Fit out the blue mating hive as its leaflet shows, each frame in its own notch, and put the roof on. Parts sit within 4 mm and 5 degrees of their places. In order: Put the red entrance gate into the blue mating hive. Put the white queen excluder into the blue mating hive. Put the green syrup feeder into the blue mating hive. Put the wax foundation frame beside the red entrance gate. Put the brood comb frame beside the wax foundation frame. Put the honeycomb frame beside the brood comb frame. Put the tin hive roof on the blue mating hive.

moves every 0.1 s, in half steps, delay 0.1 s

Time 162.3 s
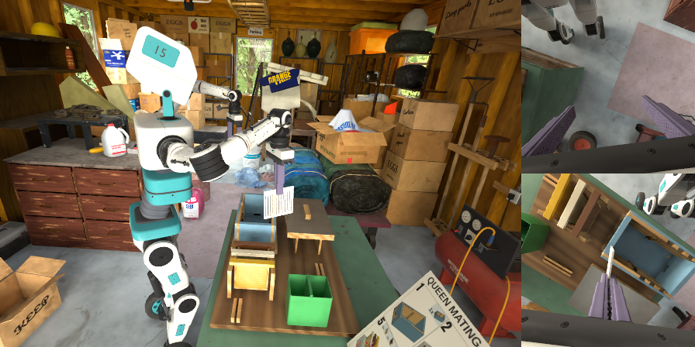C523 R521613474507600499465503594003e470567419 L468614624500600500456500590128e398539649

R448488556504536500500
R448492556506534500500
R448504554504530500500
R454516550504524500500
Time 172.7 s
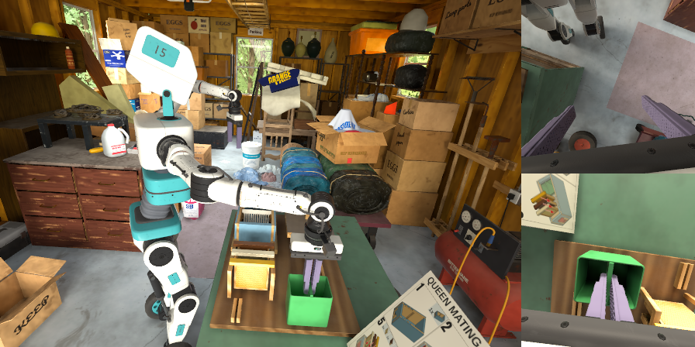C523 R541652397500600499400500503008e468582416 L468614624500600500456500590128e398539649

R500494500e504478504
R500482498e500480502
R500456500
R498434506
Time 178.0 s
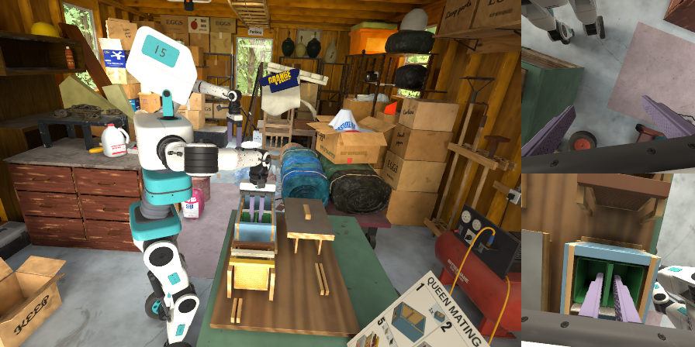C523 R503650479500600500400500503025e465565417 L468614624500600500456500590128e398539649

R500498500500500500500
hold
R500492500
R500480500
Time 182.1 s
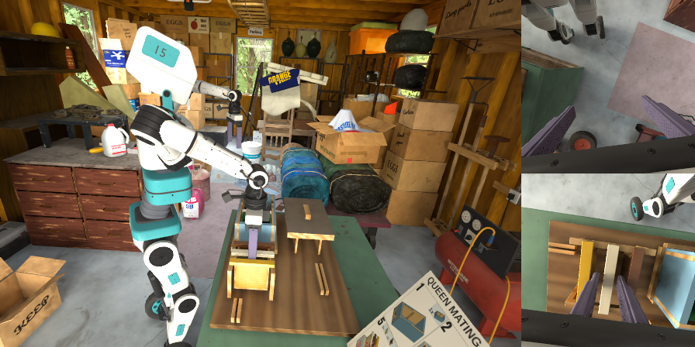C523 R501648428500600500504500600033e436544417 L468614624500600500456500590128e398539649

hold
hold
R500500500500500500477
hold
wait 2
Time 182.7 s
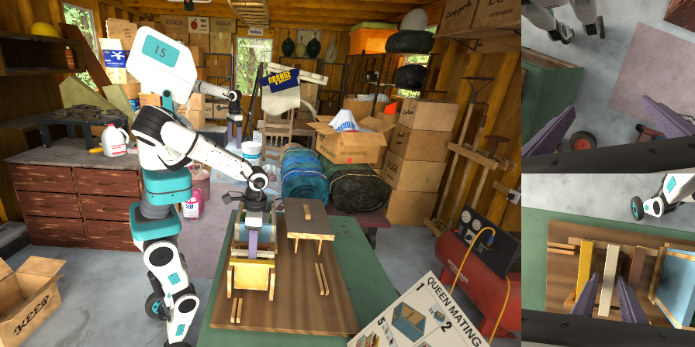C523 R501649428500600499504501600033e436545417 L468614624500600500456500590128e398539649

hold
hold
R500494500500500500491
R500482500
R500458500e485484509
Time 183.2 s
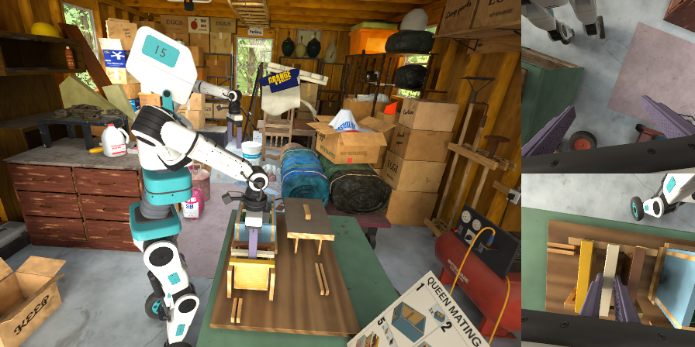C523 R501648428500600499504501600019e436545417 L468614624500600500456500590128e398539649

R500432500e477478512
R500414502e471478512
R500402504e470492504
R500406522e477516488
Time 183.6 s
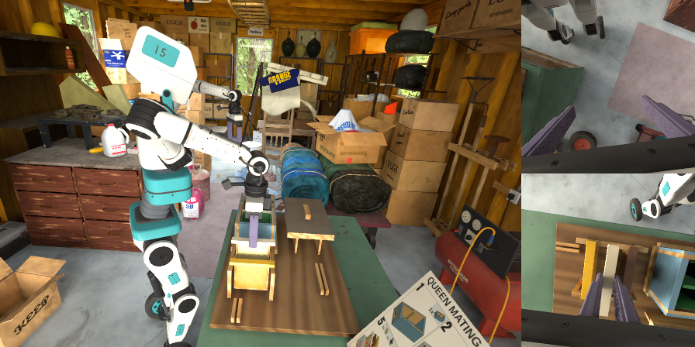C523 R501635428500600499504501600019e431540419 L468614624500600500456500590128e398539649

R502418552e495520486
R502442576e514502499
R502466596502498502500e529486510
R502484606e537482515
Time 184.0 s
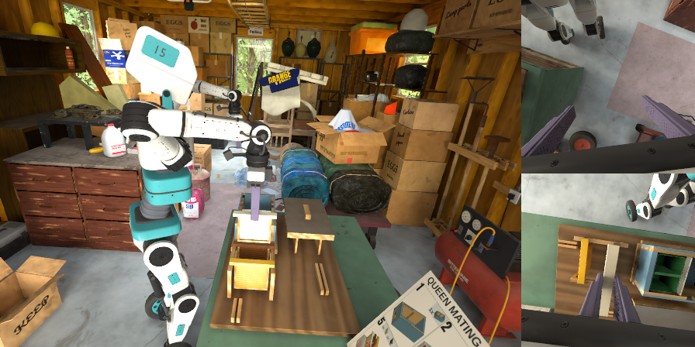C523 R501617438500600499504501600019e429542418 L468614624500600500456500590128e398539649

R502496606
R503500608
R503500608
R503502610e566492523
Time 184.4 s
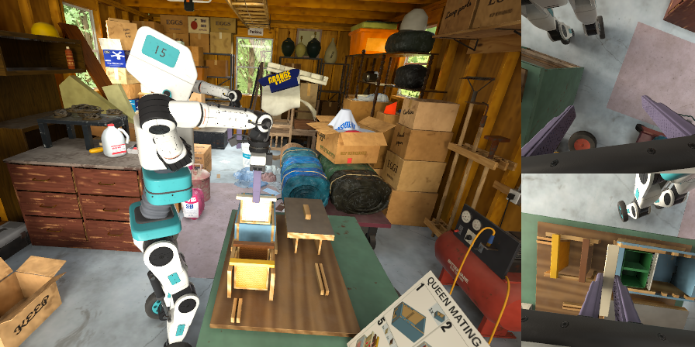C523 R502614461500600499503501600019e439538422 L468614624500600500456500590128e398539649

R503500608e567488531
R503500608e567486541
R505500608e568486549
R505502608e570492553
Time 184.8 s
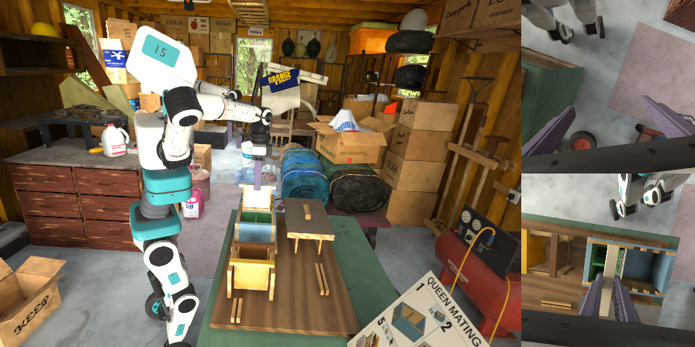C523 R503614485500600498503502600019e454533431 L468614624500600500456500590128e398539649

R503502608e573500554
R502506604e573510554
R503510594e568516553
R504514574e557522542
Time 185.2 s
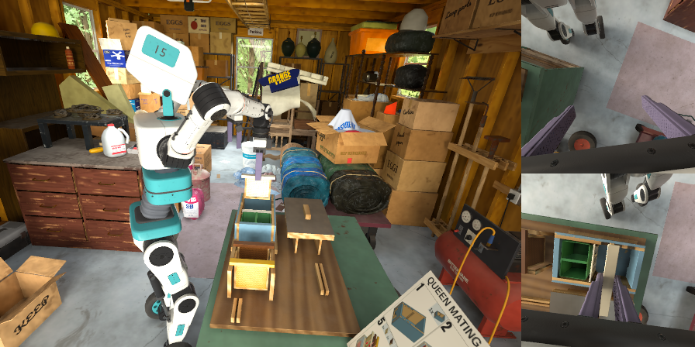C523 R503615508500600498503502600019e470532444 L468614624500600500456500590128e398539649

R504516546e540524523
R502514522e525520508
hold
R500502502
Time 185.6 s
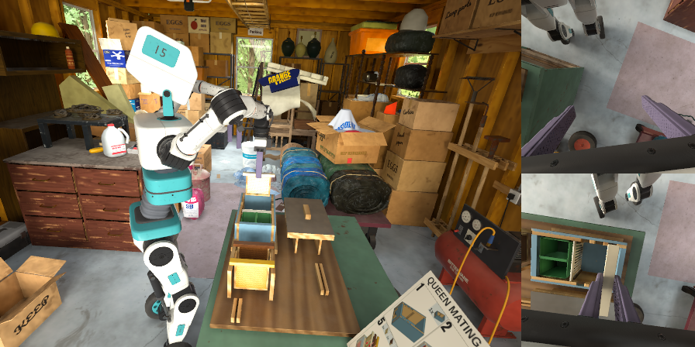C523 R504618520500600499503501600019e479536450 L468614624500600500456500590128e398539649

hold
hold
R502510500
R504524502
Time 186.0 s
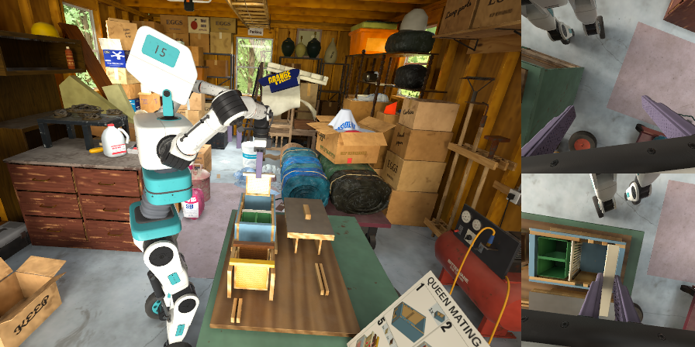C523 R504618520500600500503500600019e479536450 L468614624500600500456500590128e398539649

R502536502
R500546500e520522502
R500556500500502498500e526532498
R502560500500502496500e522528502
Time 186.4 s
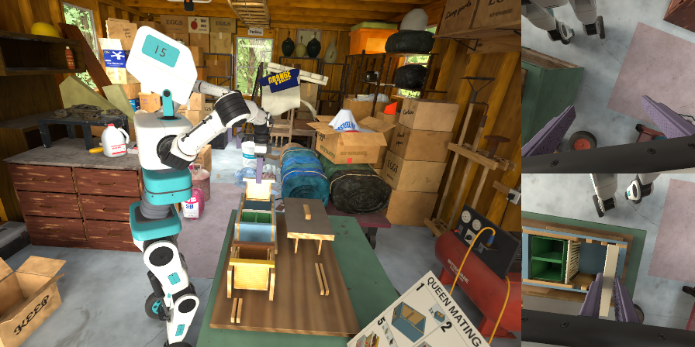C523 R504626520500600500503500600019e482539451 L468614624500600500456500590128e398539649

R502558500500500496500
R502552500500500496500
R500542500
R502530500502500498500
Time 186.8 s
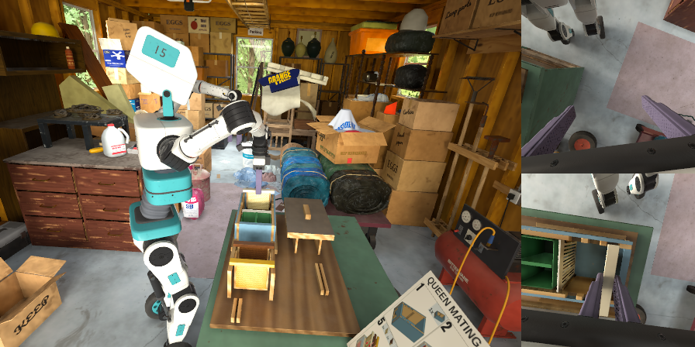C523 R504638520502600499504501600019e487543452 L468614624500600500456500590128e398539649

R502522498
R498514500
R496508500
R496504500
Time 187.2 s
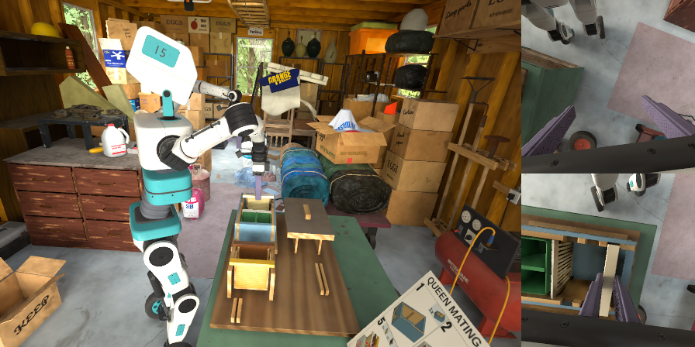C523 R505644520503600500504500600019e488545453 L468614624500600500456500590128e398539649

R496506500
R498510500500500502500
R502514500498500506500
R502514500498500506500
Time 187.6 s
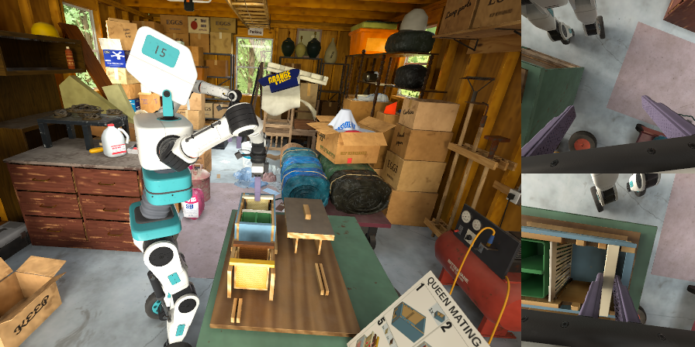C523 R504645520503600500503500600019e488545454 L468614624500600500456500590128e398539649

R502508500
hold
hold
hold
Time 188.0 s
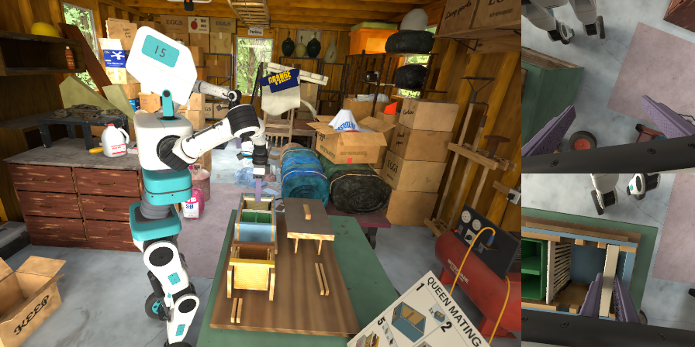C523 R504647520500600500503500600019e490546455 L468614624500600500456500590128e398539649

R500504500500500500510
R500504500500500500506
hold
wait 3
R500494500
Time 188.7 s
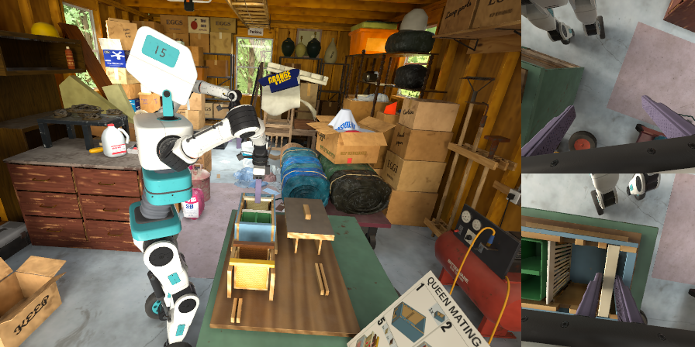C523 R504647520500600500503500600025e490546454 L468614624500600500456500590128e398539649

R500482500
R500460500
R502436498
R500432474
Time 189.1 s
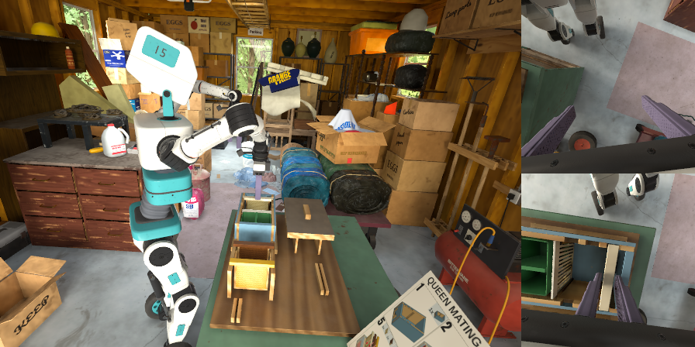C523 R504641520500600499503501600025e488545453 L468614624500600500456500590128e398539649

R499448436500500502500
R499472408500500502505
R498492396e458562397
R496506394498500500508e456584399
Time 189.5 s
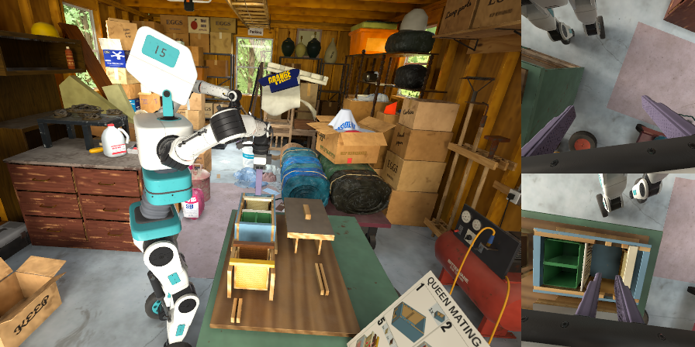C523 R504631505500600501503499600025e480547438 L468614624500600500456500590128e398539649

R496512394e455606409
R498512398
R498512404
R497512412e470662472
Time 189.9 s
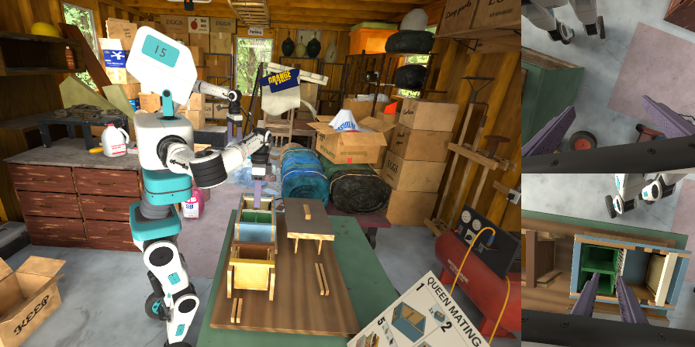C523 R503633482500600501503499600033e469572418 L468614624500600500456500590128e398539649

R496512426e471622490
R497510436496500502503e467560491
R499508440e461518483
R499508434e450504478
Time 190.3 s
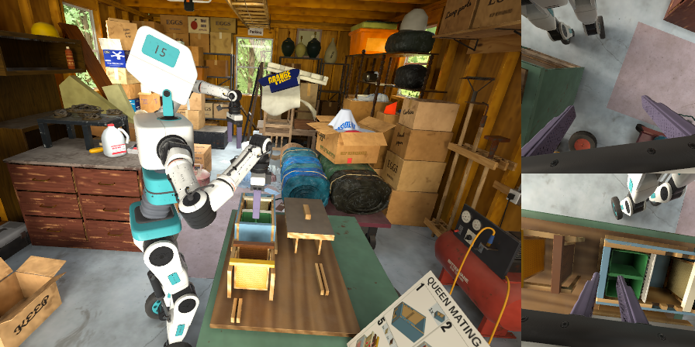C523 R503635467499600502503498600033e462600414 L468614624500600500456500590128e398539649

R498510422e442504479
R497512416e438504479
R497514416e443508484
R498518422e449514490
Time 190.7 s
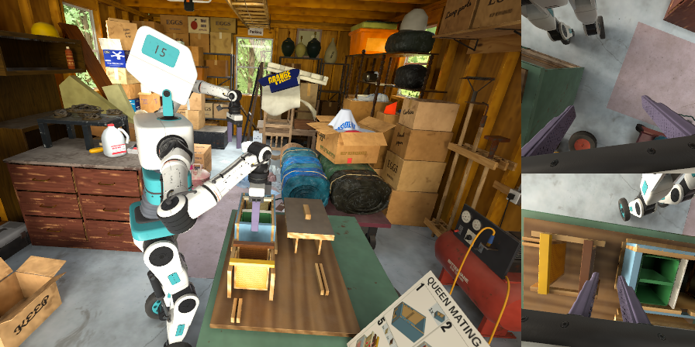C523 R502637450499600501503499600036e449601409 L468614624500600500456500590128e398539649

R500522444e463512495
R500520470
R499510488
R500504496
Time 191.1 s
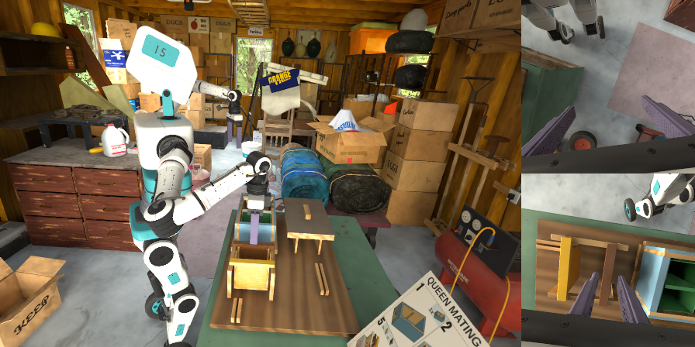C523 R501641440499600501503499600036e441604408 L468614624500600500456500590128e398539649

hold
hold
R500504502500500496500
R502508502499500492500
R502512500499500488500
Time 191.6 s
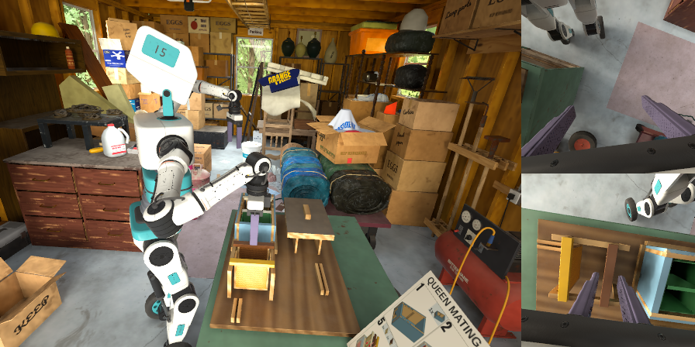C523 R501642440500600500503500600036e440605408 L468614624500600500456500590128e398539649

R502514500499500484500
R502516500501500484500
R502516500501500484500
R502516500499500484500
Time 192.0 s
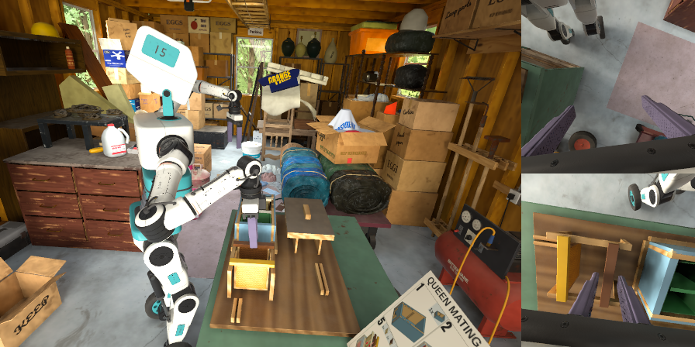C523 R502645440511599499503500600036e434609408 L468614624500600500456500590128e398539649

R502516500499500484500
R500514500501500488500
R500508500501500490500
R500504500
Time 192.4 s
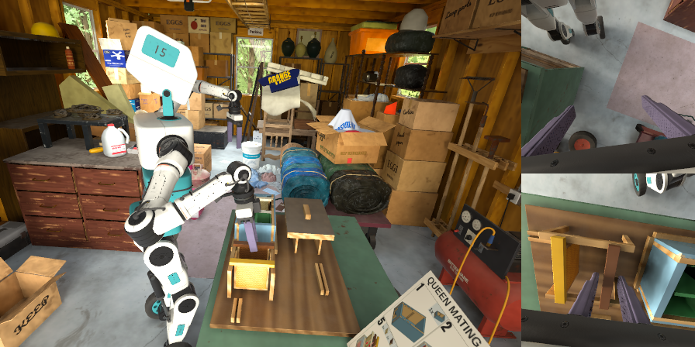C523 R502648440522598499503500600036e426614410 L468614624500600500456500590128e398539649

hold
hold
R500500500500500500474
hold
hold
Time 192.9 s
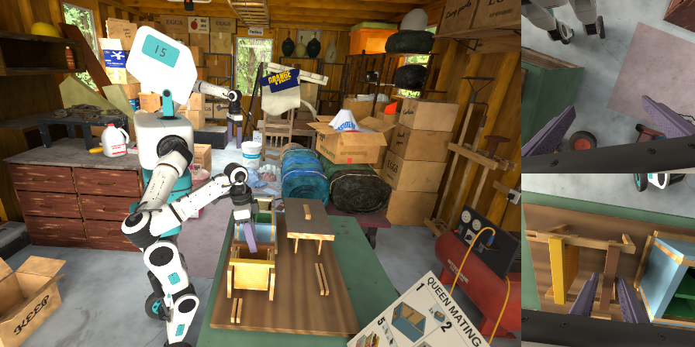C523 R502649440525597499503500600036e424615411 L468614624500600500456500590128e398539649

hold
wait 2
R500498500500500500490
R500488500
R500472502
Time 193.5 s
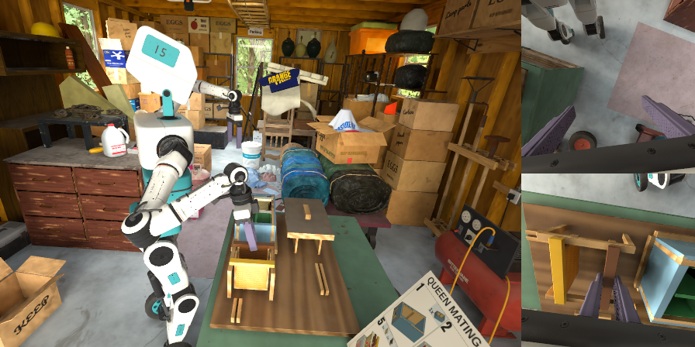C523 R502649440525597499503500600019e424615411 L468614624500600500456500590128e398539649

R500446502
R500422502
R501406508e555460488
R501402518e551432482
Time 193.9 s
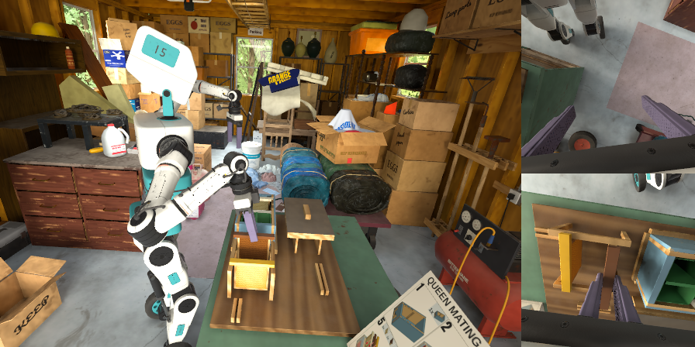C523 R502637440525597499503500600019e430613410 L468614624500600500456500590128e398539649

R502418548e557420487
R502440578e566426497
R504464596e581448510
R502480604e590462521
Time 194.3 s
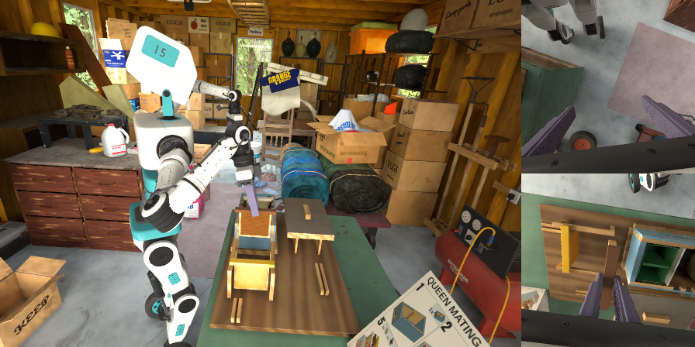C523 R502619450525597498503501600019e443597407 L468614624500600500456500590128e398539649

R502488606e586454527
R503492608e583438534
R503496608e580432542
R503496608e570420549
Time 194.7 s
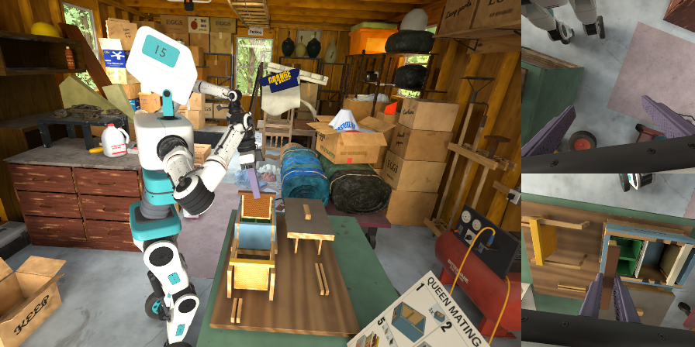C523 R503616473525597498503501600019e463586413 L468614624500600500456500590128e398539649

R505496608e565412559
R504496604502500500500
R502504598
R505508586e537436565
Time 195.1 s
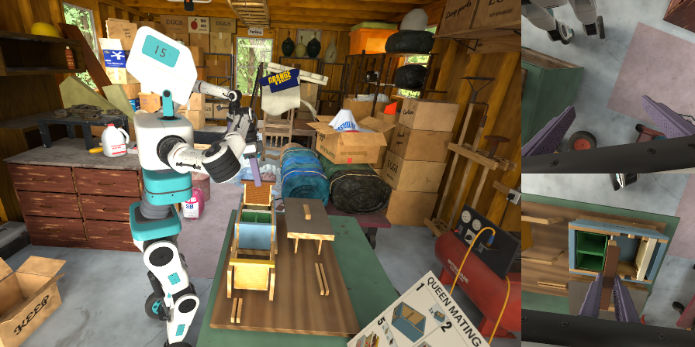C523 R504615497524597498503501600019e478567426 L468614624500600500456500590128e398539649

R503512560e522456546
R503514534
hold
R502502502
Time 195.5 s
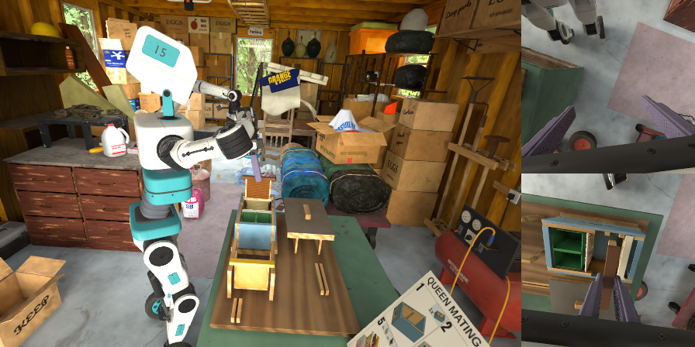C523 R504618511524597498503501600019e485557437 L468614624500600500456500590128e398539649

hold
hold
R500508500
R500518500502502498500
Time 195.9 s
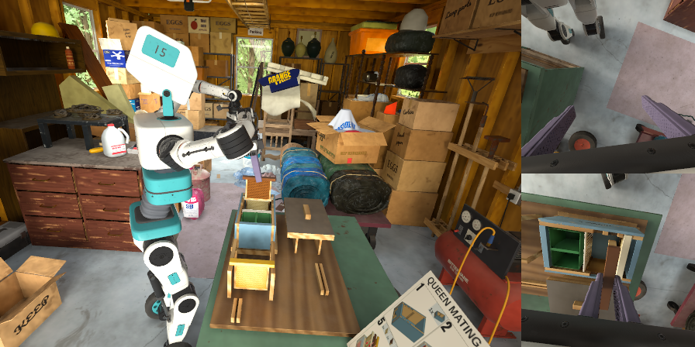C523 R505618511524597499503500600019e485557436 L468614624500600500456500590128e398539649

R500532500
R500546500
R500556500500500498500
R500560500500500496500e504504504
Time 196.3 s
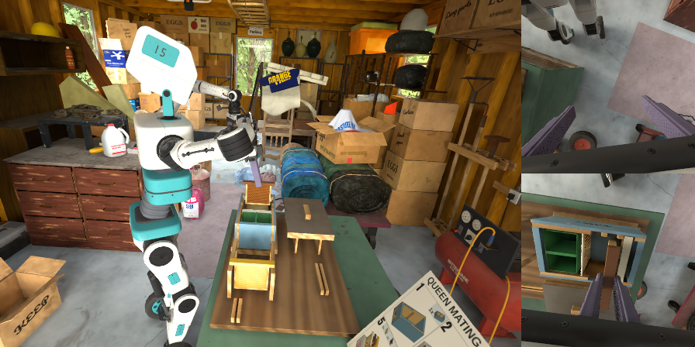C523 R505625511525597499504500600019e485559436 L468614624500600500456500590128e398539649

R500556500
R502550500500498496500
R502542500e505498508
R500530500500500498500e503492508
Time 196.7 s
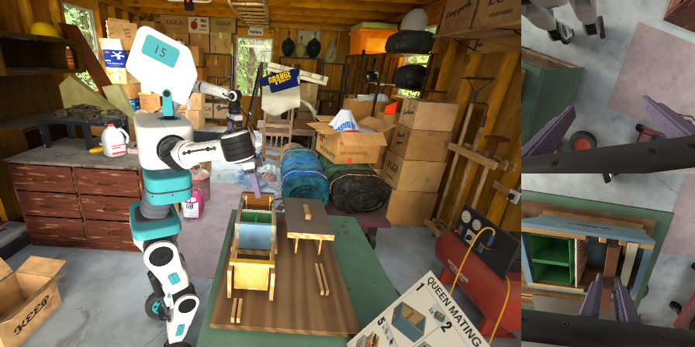C523 R505638511528596499503500600019e487561437 L468614624500600500456500590128e398539649

R500518500e502496506
R500514500
R498508500
R496504500
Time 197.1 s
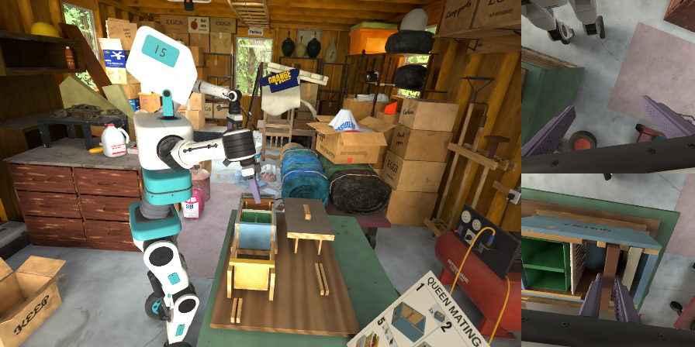C523 R505643511529596499503500600019e488560439 L468614624500600500456500590128e398539649

R496506500500500502500
R498510500
R500514500500500504500
R502514500500500506500e500498502
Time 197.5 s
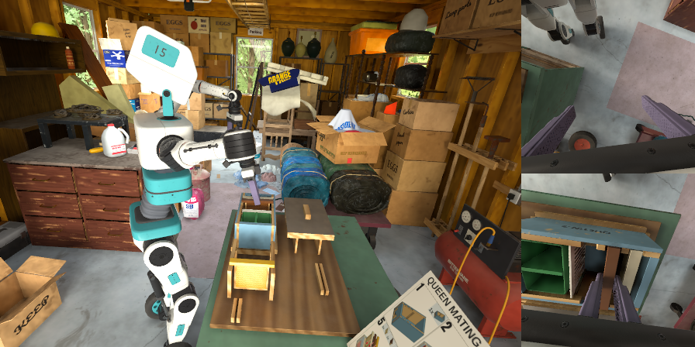C523 R504645511528596499503500600019e488561439 L468614624500600500456500590128e398539649

hold
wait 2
R500502500500502500510
R500502500500500500508
hold
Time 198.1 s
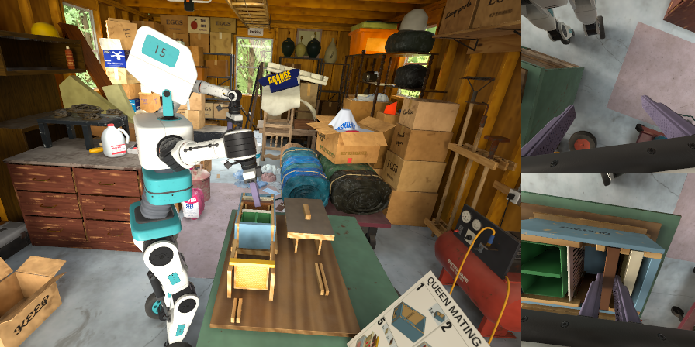C523 R505647511525597499504500600019e488560439 L468614624500600500456500590128e398539649

hold
hold
hold
R500492500
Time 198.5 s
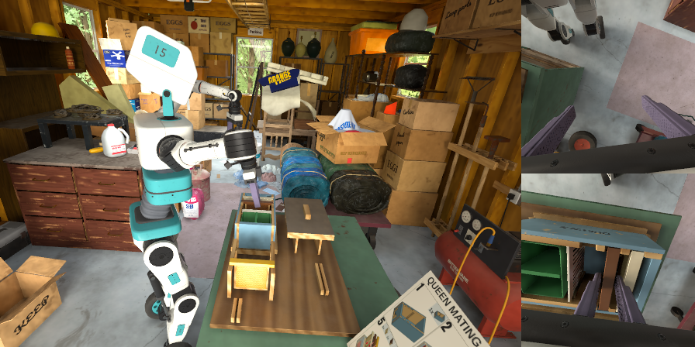C523 R505647511525597499503500600027e488560439 L468614624500600500456500590128e398539649

R500480500
R500460498
R500436496
R500432472
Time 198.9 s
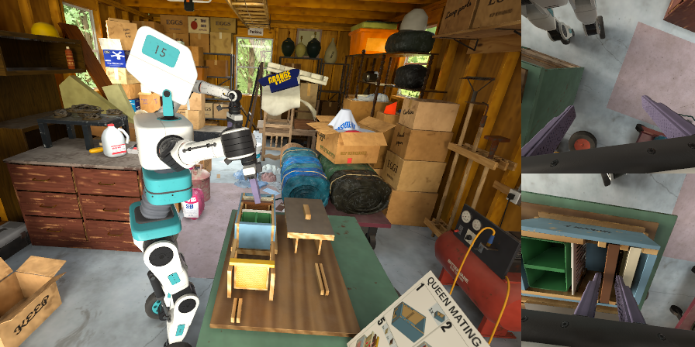C523 R505640511525597499503500600027e487559438 L468614624500600500456500590128e398539649

R499448434
R499472406500500500503
R498494396
R495506392498500500505
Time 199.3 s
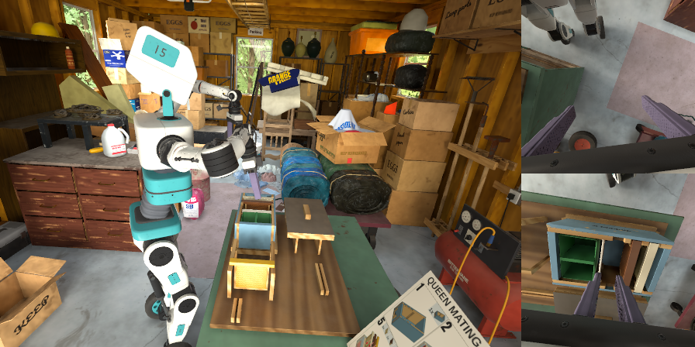C523 R504630495525597501503499600027e476567424 L468614624500600500456500590128e398539649

R495510392
R498512394e423632470
R498512394e421604484
R497512390e417576491
